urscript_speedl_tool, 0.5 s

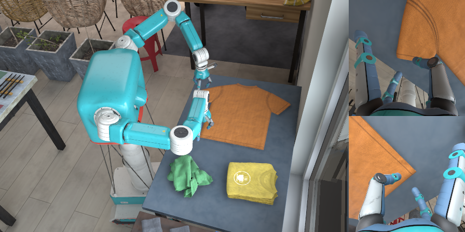R -2 1297 1082, 0 100 0, -95 0 32, 36, tips 0 -25 123, 97 0 108, 0 24 123, -97 0 108. L 12 1298 1394, -1 100 0, 94 0 -34, 36, tips 0 25 123, 92 0 112, 0 -24 123, -92 0 112. Base. Camera 1369, -9 74 67, 99 12 0

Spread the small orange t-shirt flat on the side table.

speedl(in_tool([0.001, -0.016, 0.075, 0.01, -0.01, 0.00]), a=5) # right
rq_move(182) # right
set_thumb([0.000, 0.000, 0.000]) # right
set_index([0.000, 0.000, 0.000]) # right
set_middle([0.000, 0.000, 0.000]) # right
set_ring([0.000, 0.000, 0.000]) # right
speedl(in_tool([0.018, 0.004, 0.076, -0.02, -0.01, -0.02]), a=5) # left
rq_move(183) # left
set_thumb([0.000, 0.000, 0.000]) # left
set_index([0.000, 0.000, 0.000]) # left
set_middle([0.000, 0.000, 0.000]) # left
set_ring([0.000, 0.000, 0.000]) # left
set_base([0.000, 0.000, 0.000])
